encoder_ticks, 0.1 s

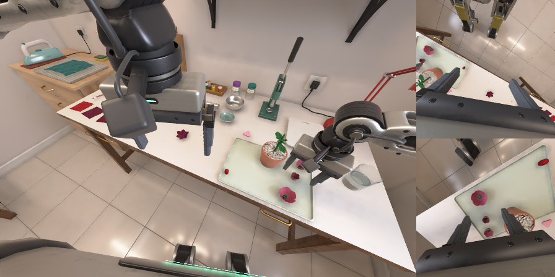R joints 84 65 -96 127 -99 82 -84, 345 -241 923, 1 0 -100, 56 83 1, 68. L joints 109 34 -78 130 -63 97 -81, 265 89 1111, 0 0 -100, 0 100 0, 110. Torso joints 435. Base. Camera 117 9 1305, 65 8 -75, 12 -99 0
3008,2790,954,3489,921,2981,1093,68,3289,2437,1163,3525,1331,3148,1126,110,435,0,0,2048

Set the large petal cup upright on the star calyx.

2939,2809,916,3506,835,2923,1108,68,3289,2437,1162,3525,1331,3148,1126,110,435,0,0,2048
